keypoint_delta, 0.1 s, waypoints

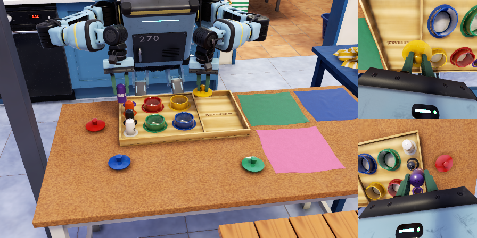R -220 679 1179, 5 96 -27, -98 -1 -19, 35. L 96 697 1232, 0 100 -1, -99 0 12, 21. Base. Camera 838, 0 57 82, 100 0 0

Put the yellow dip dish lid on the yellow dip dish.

R506504577494499496504500502 L500499500506501500493501501 B500500500
